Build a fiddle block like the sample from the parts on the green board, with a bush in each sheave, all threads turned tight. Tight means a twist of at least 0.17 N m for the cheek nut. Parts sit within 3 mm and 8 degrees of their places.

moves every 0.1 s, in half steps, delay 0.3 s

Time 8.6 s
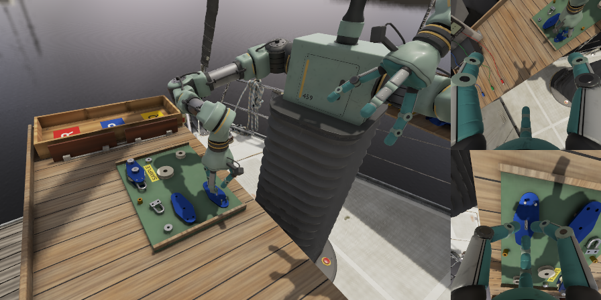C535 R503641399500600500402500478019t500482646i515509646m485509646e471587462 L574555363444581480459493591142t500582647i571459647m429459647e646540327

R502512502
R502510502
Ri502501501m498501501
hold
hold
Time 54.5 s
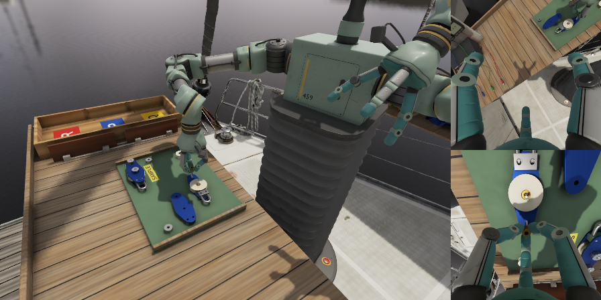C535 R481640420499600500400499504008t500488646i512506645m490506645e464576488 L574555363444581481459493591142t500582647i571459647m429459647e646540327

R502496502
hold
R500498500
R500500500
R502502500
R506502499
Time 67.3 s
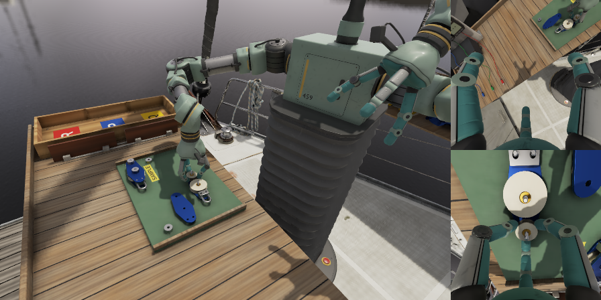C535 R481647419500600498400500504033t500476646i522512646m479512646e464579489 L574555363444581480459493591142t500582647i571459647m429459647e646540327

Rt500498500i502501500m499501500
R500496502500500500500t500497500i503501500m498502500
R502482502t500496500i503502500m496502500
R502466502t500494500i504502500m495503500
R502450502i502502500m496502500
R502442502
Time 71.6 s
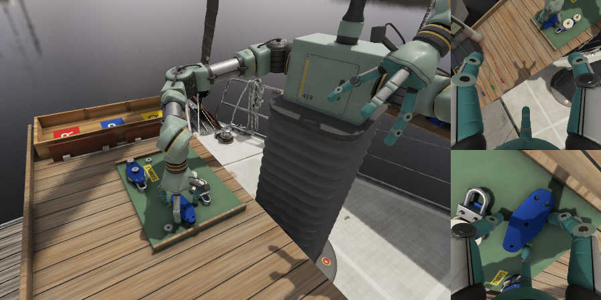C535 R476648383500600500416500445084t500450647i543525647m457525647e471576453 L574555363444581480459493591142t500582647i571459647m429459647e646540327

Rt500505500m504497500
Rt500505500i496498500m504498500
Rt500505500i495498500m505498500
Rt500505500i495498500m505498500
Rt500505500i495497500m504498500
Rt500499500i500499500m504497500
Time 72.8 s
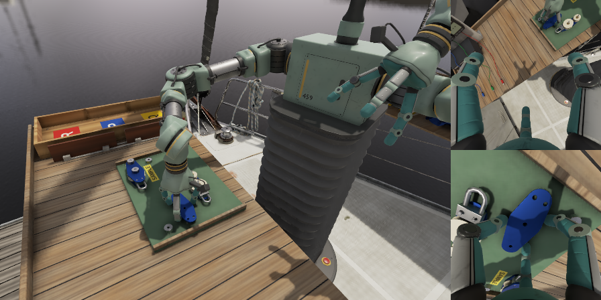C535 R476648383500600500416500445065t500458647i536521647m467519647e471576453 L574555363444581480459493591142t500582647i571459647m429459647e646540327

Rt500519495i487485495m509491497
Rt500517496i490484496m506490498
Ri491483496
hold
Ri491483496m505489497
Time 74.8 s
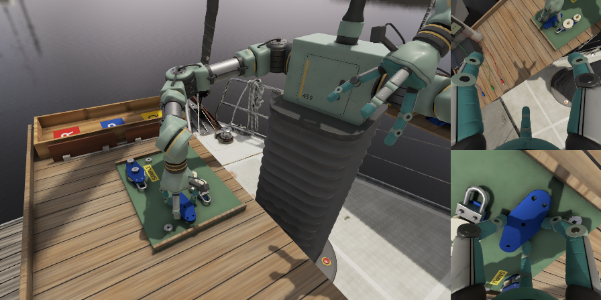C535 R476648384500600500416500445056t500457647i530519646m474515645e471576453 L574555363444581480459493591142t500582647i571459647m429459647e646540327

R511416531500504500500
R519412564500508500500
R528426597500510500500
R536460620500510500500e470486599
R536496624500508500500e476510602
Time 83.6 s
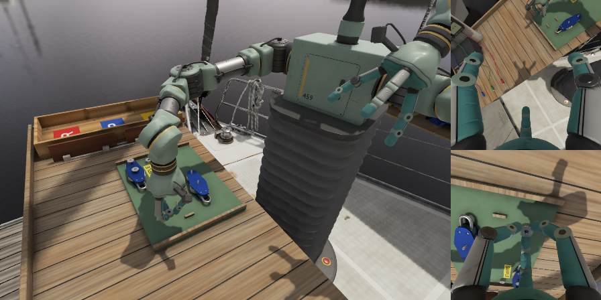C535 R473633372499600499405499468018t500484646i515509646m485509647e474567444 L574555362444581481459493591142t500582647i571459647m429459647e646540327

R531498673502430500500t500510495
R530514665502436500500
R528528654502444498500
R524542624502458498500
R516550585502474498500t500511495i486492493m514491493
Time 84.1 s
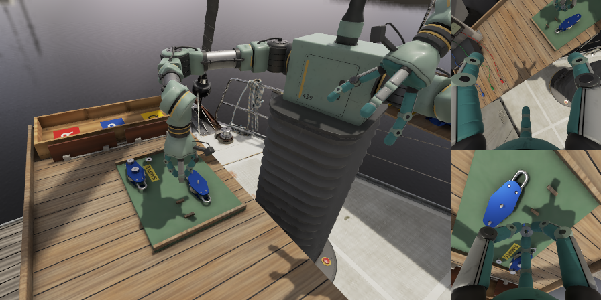C535 R478629403499600499429499430019t500484646i516509646m485509647e464564473 L574555363444581481459493591142t500582647i571459647m429459647e646540327

R511544547
R505528521
hold
hold
hold
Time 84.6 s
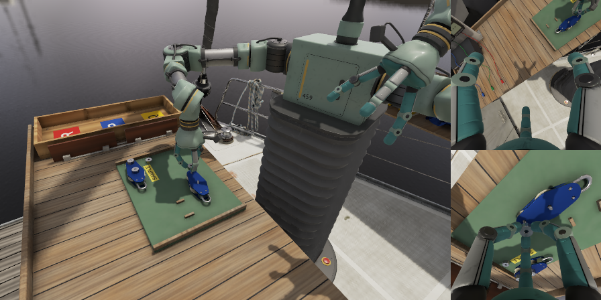C535 R481637420500600500443500418018t500484646i515509646m485509647e463567487 L574555363444581480459493591142t500582647i571459647m429459647e646540327

Ri487492493m513492493
R502498502
R502502500
R502504500
R502506500500498502500
hold
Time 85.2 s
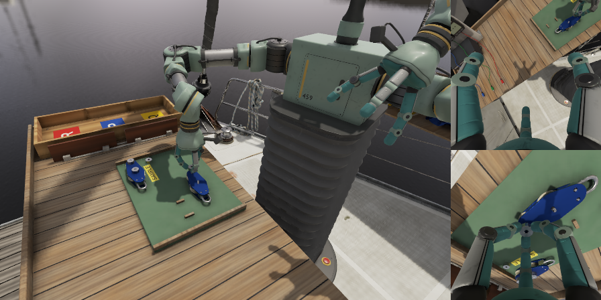C535 R481638420500600500443500418018t500484646i516509646m485509647e463567487 L574555363444581480459493591142t500582647i571459647m429459647e646540327

R502504502
R502504502500500500500
R502504502
R502506502
R502508502
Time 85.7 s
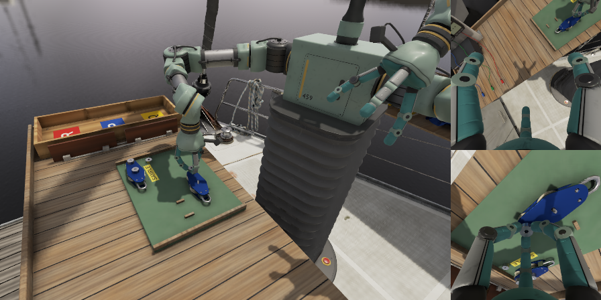C535 R481639420499600500444500417018t500484646i516509646m485509647e463568487 L574555363444581480459493591142t500582647i571459647m429459647e646540327

R502508502
hold
hold
R502500502500508500500 L498498502502498500500t500499500i499501500m501501500
R502500500500548500500 L480502505518488501500t500495500i496503500m504503500
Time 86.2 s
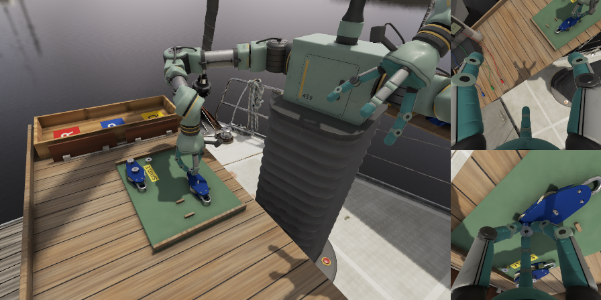C535 R481641420499600500443500418018t500484646i515509646m485509647e463569487 L574555363444581480459493591142t500582647i571459647m429459647e646540327

R502500500500594500500 L459508508538476500500i496503500
R502500500500634498500 L435516511559462502500t500495500i496502500m504502500
R502500500498652500500 L417522512573450500500t500496500i496502500m504502500
R502500500498660500500e507542505 L409528513578442497500i496502500m504502500
R502500500500662500500 L405532514582438492500t500497500i496502500m504502500
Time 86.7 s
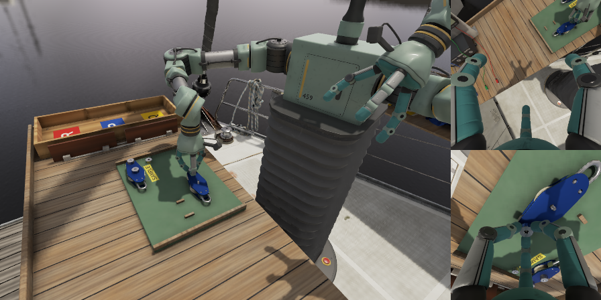C535 R481641420500600500418500443018t500484646i516509646m485509647e463571487 L569556364445583487451480585137t500577647i567462647m433462647e641543326

R502500500500664500500 L405536514581434488500t500497500i496502500m504502500
R502500498500664500500 L405542514581432486500i496502500m504502500
R500500498500664500500 L405546514578430483500t500497500i496502500m504502500e405590514
R500500498500664500500 L405550512576428479500t500497500i496502500m504502500
R500500498500664502500e514552496 L405556512575428475500t500497500i496502500m504502500
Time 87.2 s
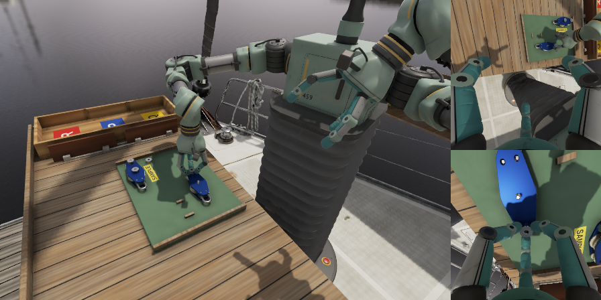C535 R481641420500600500410500543018t500484646i516509646m485509647e464578488 L551563367450586512423449538124t500571647i560465647m440465647e623556324

R500500498500664502500 L405562512575426473500t500497500i496502500m504502500
R500500498500664502500 L407566511572424469500t500497500i496502500m504502500
R498500500498664502500 L409572511572424467500t500496500i496502500m504502500
R498500500500664502500 L410576509570424464500t500496500i496502500m504502500
R498500500500664502500 L412582509569422462500t500496500i496502500m504502500
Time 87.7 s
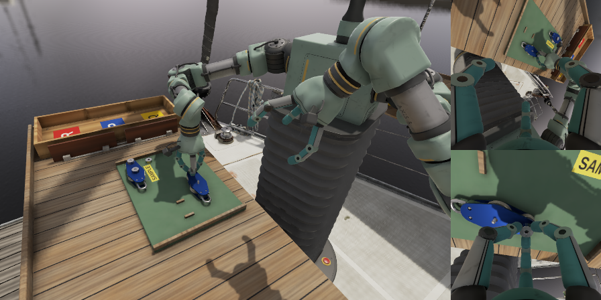C535 R481641419500600500494500600018t500484646i516509646m485509647e467587488 L533574369453582532412460473113t500567647i555468647m445468647e606573329

R498500500500664500500 L414586508567422460500t500496500i496502500m504503500e440592559
R498500502500660500500e516536496 L419590510563424459500t500496500i496503500m504503500e444592563
R498500502500658500500t500509496i487493493m512490493e510524497 L423592511560424457500t500496500i496503500m504503500
R500500502500656502500e504510497 L427596513558424455500t500496500i496503500m504502500
R500500502500656502500e502506498 L429600512558424455500t500496500i496502500m504502500e466572561
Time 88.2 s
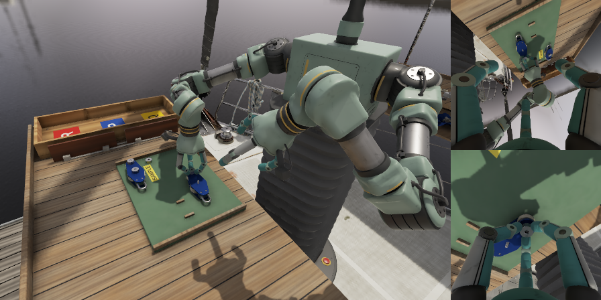C535 R481641419500600500585500553018t500484646i516509646m485509647e469595488 L515589371454577545435505424100t500561647i549471647m451472647e595591339

R501500504500656502500e502504498 L433606514556424455500t500496500i496502500m504502500e477562554
R503500504500658500500t500510496i487492493m514493493e502502500 L438608517551432460500t500496500i496502500m504502500e483556551
R503500504500658500500e502502498 L445612522542442466500t500496500i496502500m504502500e487550546
R502500502500658500500e502504498 L449610526529458476500t500497500i496503500m504503500e486546544
R502500502500656500500e503508495 L454608529t500496500i496503500m504503500
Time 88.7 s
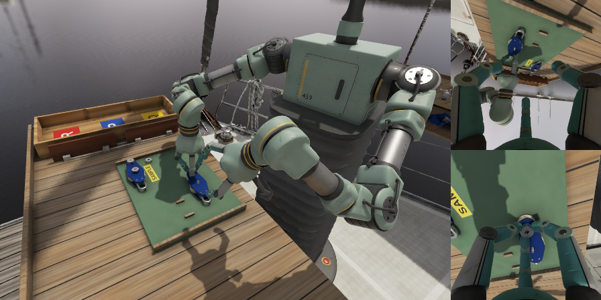C535 R480641420500600500589500455018t500485646i516510646m484507646e470596488 L501609373452572550485550415088t500555647i544475647m456475647e588605350

R504500501500656500500t500508496i487493494m513494494 L460602532t500496500i496503500m504503500
R504500501500658500500i487493494m512495494 L464596533t500495500i496502500m504502500
R504500501500636500500m511495494 L474578528t500495500i495502500m505502500
R504500501500592500500i487494494 L484550518t500495500i495502500m505502500
Ri486494493m512494494 Lt500495500i495503500m505502500
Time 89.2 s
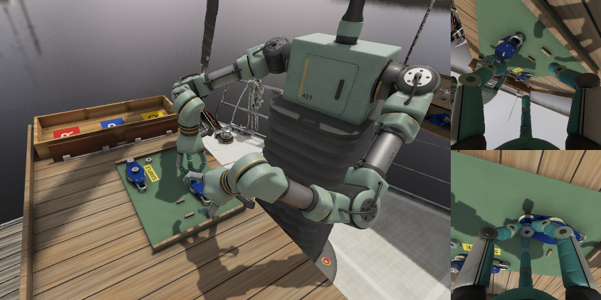C535 R480641420500600500508500400018t500484646i517509646m485508646e471598488 L492630379451571551506561421075t500549647i538478647m462478647e586613359

Lt500495500i496503500m504503500
R502498500500506502500t500510496i485493493m513493494 Lt500495500i495503500m504503500
Ri484492492m514493493 Lt500495500i495503500m505503500
Lt500495500i495503500m505503500
Rm513494493 Lt500494500i495503500m505503500
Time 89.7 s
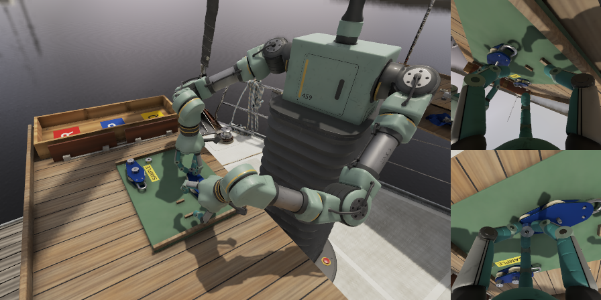C535 R481641420500600500468500405018t500485646i517509646m485508646e472600488 L489636381451571551507561421061t500541647i532482647m468481647e585616362

Rt500509496i485493493 Lt500494500i495503500m505503500
R502500500i486494494m512495494 Lt500494500i495503500m505503500
Rt500508496i487494494 L504494499t500494500i495503500m505503500
Rm511496495 L506494499t500494500i495503500m505503500
Lt500494500i495503500m505503500
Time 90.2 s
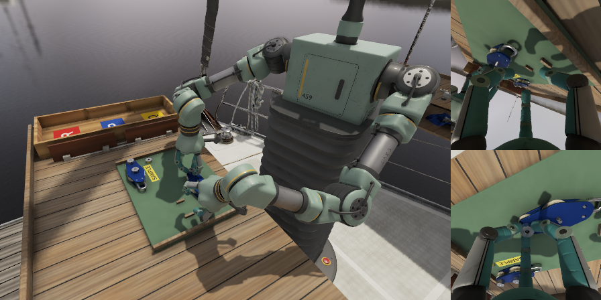C535 R481641420500600500468500405018t500485646i517509646m486508646e472600487 L489636381451571551506561421044t500533647i525486647m475486647e585616362

Lt500494500i495503500m505503500
Ri486494493m512495494 Lt500494500i495503500m505503500
Lt500494500i495503500m505503500
Lt500494500i495503500m505503500
Rt501509496i485494493m513495494 Lt500494500i495503500m505503500
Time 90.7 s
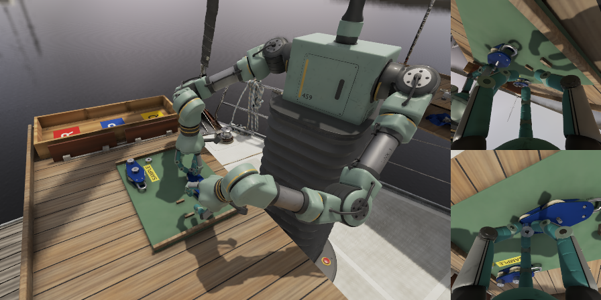C535 R481641420500600500467500405018t500485646i517509646m486508646e472600488 L490636381451571551506561421027t500524647i518490647m482490647e585616362

Ri484493493 Lt500494500i495503500m505503500
Lt500494500i495503500m505503500
Rt501509496 Lt500494500i495503500m505503500
Lt500494500i494503500m505503500
R502496500500500500500 Lt500494499i494503499m506503499
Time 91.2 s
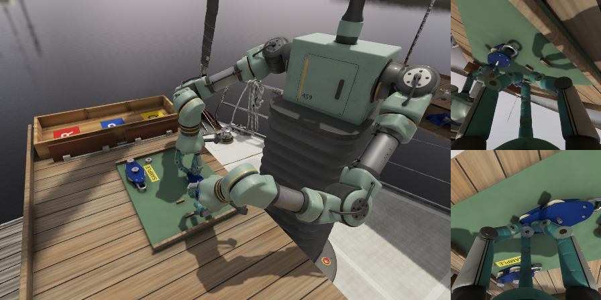C535 R481641420500600500467500405018t500485646i517509646m486508646e472600488 L490636381451571551506561421010t500514647i511494647m489494647e585616362

Lt500494499m505503499
Lt500498499m503502498
R502498500 Lt500496498i493504496m506503496
Lt500496498m506504496
hold
Lm506503497
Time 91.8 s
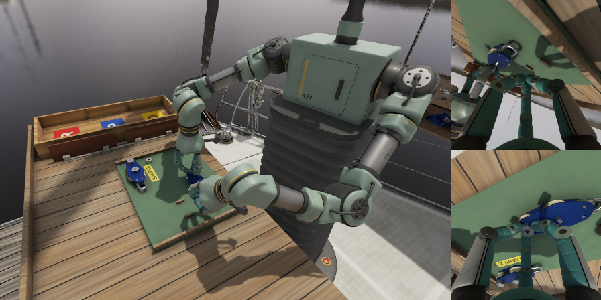C535 R481641420500600500467500405018t500485646i517509646m486508646e472600487 L490636381451571551506561421000t500508647i506497647m493497647e585616362

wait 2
R504498499500482500500t501505498i490496496m508497497 L497514508
R504500497500460500500t500501500i498499500m501499500e490478499 L490530516
R504500497500420500500t500499500i501501500m499501500e480456501 L487546522
R504500497500384500500t500498500i503501500m499502500 L489550524
R504500497500358500500t500497499i504501499m498503499 L497542523
R504498499500344500500t500497499i503501499m498502499 L505530520i494504497
R504496499500340500500i501501500 L512516514500500500500e508506499
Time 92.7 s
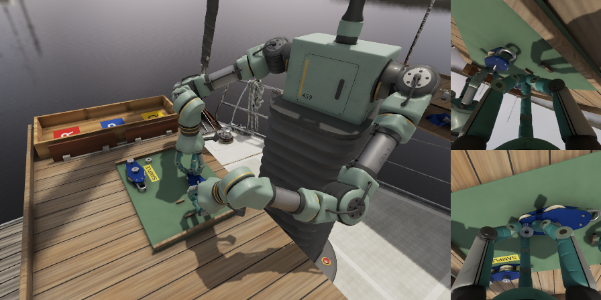C535 R481642420500600500499500400022t500482647i518511647m483509647e470595488 L488642384451571551506561421000t500508647i506497647m493497647e584618365

R504496501500338500500t500499500i500500501 L516508512e511502490
R504496501500338500500t500498500m498501500 L515504508m505503497
R504496499500338500500i499500500
R502496500500338500500t500498501
R502496502500338500500
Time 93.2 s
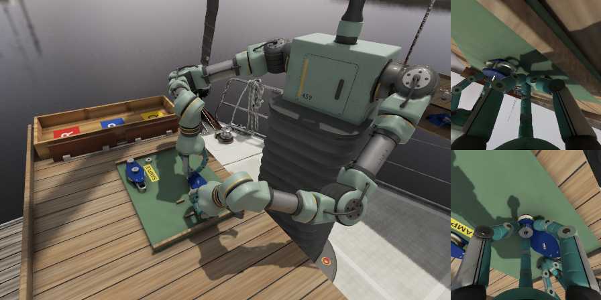C535 R481642419500600500586500449028t500479646i520511647m481511646e466586488 L489646386451571551507561421000t500508647i506497648m493497647e586620366

R502496502500338500500
R504496501500338500500
R504496499500336500500 Li495503497
R502496500500336500500
R502498500500336500500
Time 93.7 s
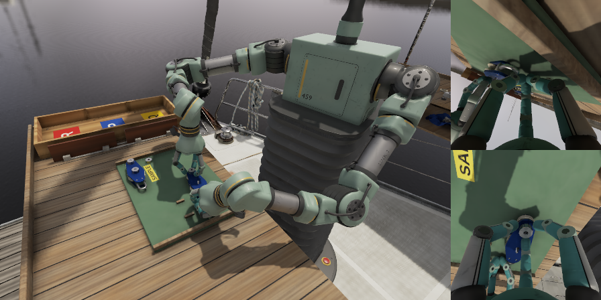C535 R481642420500600500586500551030t500477647i519511646m480511646e464578488 L489646387451571551506561421000t500508647i506497647m493497647e587620366

R502498502500338500500
R502496502500338500500 Lt500497498
R502496502500338500500
R504496499500338500500
R504496499500336500500
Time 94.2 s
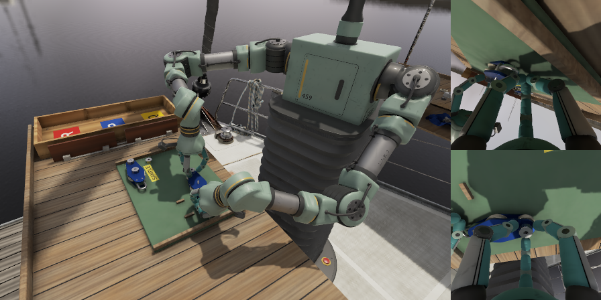C535 R481642420500600500507500600030t500477647i519511646m480511646e463572487 L489646387451571551506561421000t500508647i506497647m493497647e587620365

R504496499500336500500
R502496500500336500500
R502498500500338500500
R502498502500338500500
R502498502500338500500
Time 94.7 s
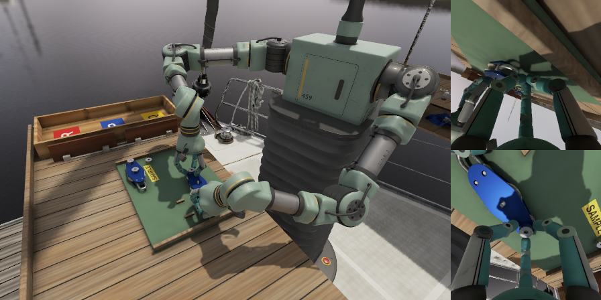C535 R481641419500600500410500544030t500477647i519511646m480511646e463564485 L489646387451571551506561421000t500509647i506497647m493497647e587620365

R502496502500336500500
R504496499500336500500
R504496499500344500500
R504496499500386500500
R502496500500432500500
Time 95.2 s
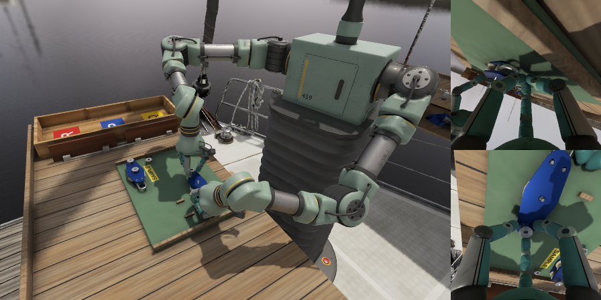C535 R481642420500600500418500442030t500477647i519511646m480511646e462558483 L489646387451571551506561421000t500509647i506497647m493497647e587620366

Lm504503497
hold
hold
hold
R504498501500504502500t500505500i497498500m503498500
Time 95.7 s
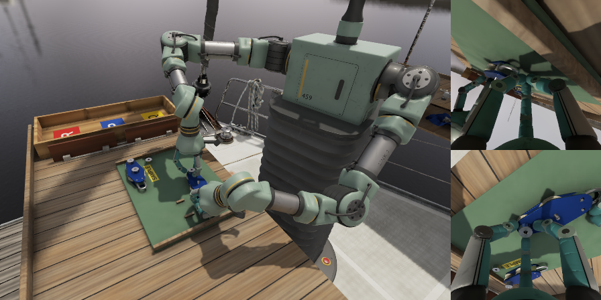C535 R481641419500600500456500410030t500477647i519511646m480511646e463555482 L489646387451571551506561421000t500509647i506497647m493497647e587620366

R504498501500516502500t500506500i496498500m504498500
R504498501500556500500t500506500i496498500
R504498501500600500500t500501499i496498500m504498500
R502496500500636500500t500504498i497498498m503498498
R502498500500652500500t500507497i492496496m507496497
R502498502500660500500t500510496i488494493m511492494e500524502
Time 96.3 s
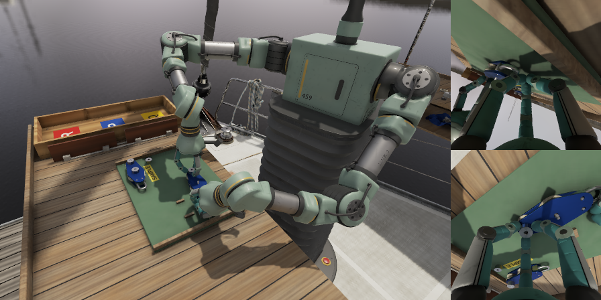C535 R481641420500600500445500417022t500482647i517510647m483510646e463556483 L489646387451571551506561421000t500509647i506497647m493497647e587620366

R504496501500662500500t500512495i486493493m512491493
R502496502500662500500t500512494i485492492m513490492
R502496500500662500500
R502496500500662502500t500512494m513490492
R502496500500662502500
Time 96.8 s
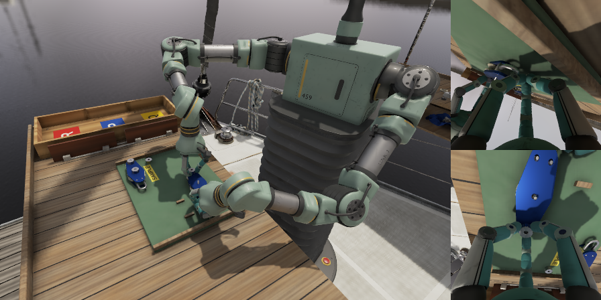C535 R481642420500600500400500501019t500483646i515509646m485510646e462561484 L489646387451571551506561421000t500509647i506497647m493497647e587620366

R504496501500662502500
R504496501500664500500
R504496501500664500500
R502496500500664500500
R502496500500662502500
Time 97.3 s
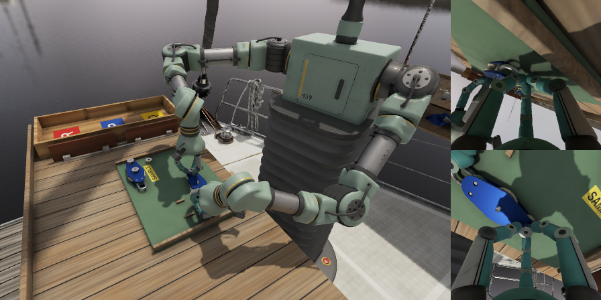C535 R481642420500600500453500588018t500483646i515509646m485510646e463568486 L489646387451571551507561421000t500509647i506497647m493497647e587620366

R502496500500662502500m512489492 Li496502497
R504496499500662502500
R504496499500662500500
R504496499500662500500
R502496500500662500500
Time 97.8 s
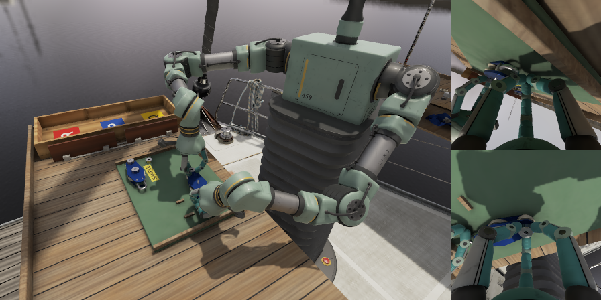C535 R481642420500600500555500584018t500483646i515509646m485510646e464575487 L489646387451571551506561421000t500508646i506497647m493497647e587620366

R504496499500662500500
R502496500500662500500
R504496499500662502500
R502496500500662502500
R504496499500662502500
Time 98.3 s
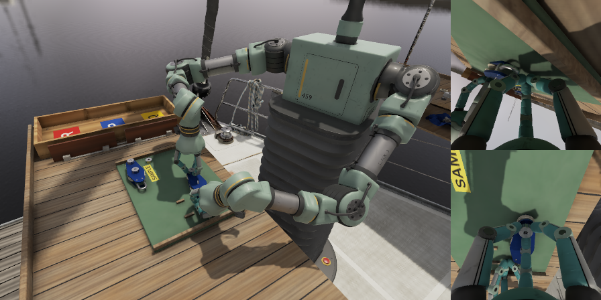C535 R481642420500600500600500493018t500483646i514509646m485509646e465582488 L489646387451571551506561421000t500508646i506497647m493497646e587620366

R502496502500662500500
R502496502500664500500i487491492m512489492
R502496502498656500500
R502496502500616500500
R504496501500568500500 Lm505503497
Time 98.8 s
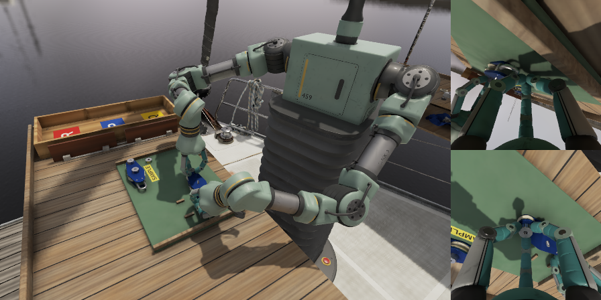C535 R481642419500600500542500409018t500483646i514509646m485509646e468590488 L489646387451571551506561421000t500508646i506497647m493497646e587620366

Rt500508497i492494496m507491495
hold
R502496500 Lm505503498
Rt500509496i491494495m508492495
R502496500500498502500t500507497i493495496m506494496
